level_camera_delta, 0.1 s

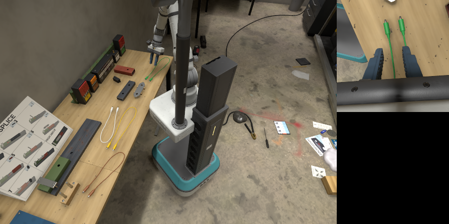R -123 872 1173, -24 91 -35, -82 1 57, 30. Base. Camera 985, -1 77 63, 100 2 0

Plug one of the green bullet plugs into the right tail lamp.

R470527493498488503500 B500500500
